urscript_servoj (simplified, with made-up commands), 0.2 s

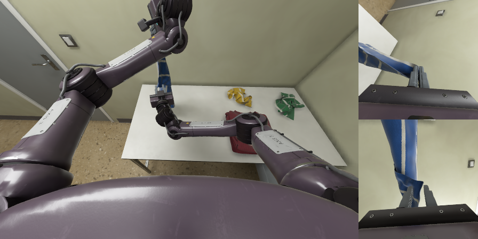R joints 57 8 -103 80 58 -50 47, 621 106 1181, 98 21 -7, -21 98 0, 27. L joints 82 8 -73 71 60 -111 -70, 700 107 1416, 69 48 -55, 45 31 84, 2. Torso joints 940. Base. Head 0 57. Camera 128 0 1637, 54 0 -84, 0 -100 0
right: servoj([0.9917, 0.1387, -1.8006, 1.4000, 1.0039, -0.8763, 0.8118])
right: rq_move(193)
left: servoj([1.4370, 0.1471, -1.2707, 1.2306, 1.0515, -1.9457, -1.2187])
left: rq_move(251)
set_torso([0.940])
set_base([0.000, 0.000, 0.0000])
set_head([0.0012, 1.0010])

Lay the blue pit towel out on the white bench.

right: servoj([0.9863, 0.1261, -1.7683, 1.3523, 0.9434, -0.8492, 0.8502])
left: servoj([1.4374, 0.1477, -1.2712, 1.2314, 1.0521, -1.9464, -1.2178])
left: rq_move(254)
set_base([0.000, 0.000, -0.0001])
